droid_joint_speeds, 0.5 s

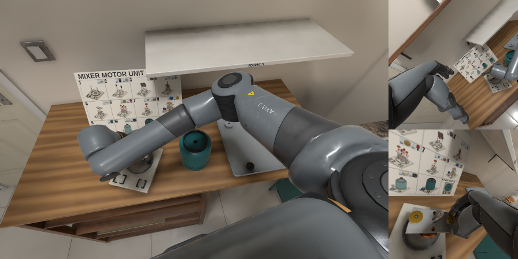R joints 74 16 -91 95 57 -107 155, 487 44 1027, 0 0 -100, 51 -86 0, 17, tips 14 28 123, 25 63 124, 6 61 123, -13 40 59. L joints 16 88 43 124 110 -104 25, 389 328 1487, 0 1 -100, -94 35 0, 96, tips 17 13 122, 29 -106 123, 6 -107 125, -18 -107 121. Torso joints 844. Base. Head -20 54. Camera 118 -25 1590, 56 -20 -80, -34 -94 0

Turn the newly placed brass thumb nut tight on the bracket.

[0.23, 0.10, -0.22, 0.19, 0.10, 0.25, -0.08, 0.71, -0.003, -0.024, 0.002, 0.002, 0.019, 0.000, 0.000, 0.018, 0.001, 0.000, 0.000, 0.000, 0.00, 0.00, 0.02, 0.01, 0.01, -0.01, 0.01, 0.00, 0.000, 0.000, 0.000, 0.000, 0.000, 0.000, 0.000, 0.000, 0.000, 0.000, 0.000, 0.000, -0.001, 0.000, 0.000, 0.000, 0.00, 0.00]
